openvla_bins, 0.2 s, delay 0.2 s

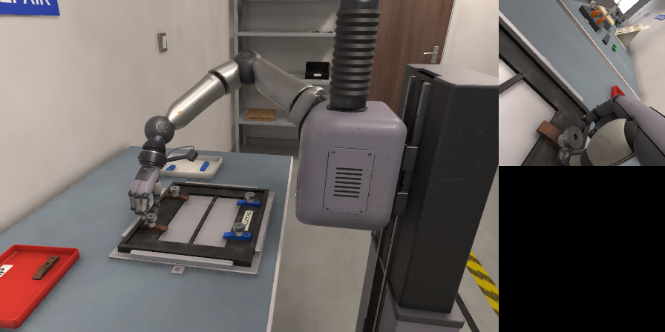R -229 115 777, 0 92 39, -28 38 -88, 18, tips 13 18 104, 12 61 106, 5 36 62, -8 34 55. Base. Camera 458, 0 -92 -40

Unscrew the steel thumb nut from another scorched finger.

128 129 128 128 119 124 24 128 130 128 127 129 127 128 128 128 128 128 128 128 128 128
